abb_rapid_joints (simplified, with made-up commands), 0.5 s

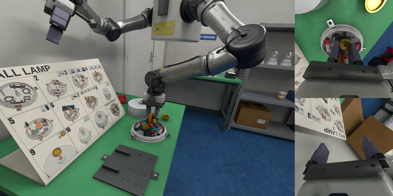R joints 67 -12 -49 55 49 -69 41, 660 186 402, 34 55 -76, -24 83 50, 94. L joints 34 59 -82 115 46 -68 103, 314 292 73, -1 0 -100, -64 77 1, 28. Torso joints 560. Base. Camera 655 778 380, -50 -79 -36, -86 51 7
T_ROB_R: MoveAbsJ [67.1,-11.6,-48.8,55.3,48.5,-69.1,41.5], v10, fine, tool0;
T_ROB_R: g_MoveTo 94.0;
T_ROB_L: MoveAbsJ [33.8,59.3,-81.5,115.1,45.8,-67.6,102.5], v10, fine, tool0;
T_ROB_L: g_MoveTo 28.0;
Set_torso [560.3];
Set_base [0.0,0.0,0.0];

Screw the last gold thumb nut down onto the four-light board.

T_ROB_R: MoveAbsJ [67.1,-11.7,-48.8,55.1,48.5,-69.0,41.5], v10, fine, tool0;
T_ROB_L: MoveAbsJ [31.1,59.2,-81.7,118.9,41.6,-68.9,106.6], v60, fine, tool0;
T_ROB_L: g_MoveTo 27.8;
Set_base [0.2,0.0,-0.1];
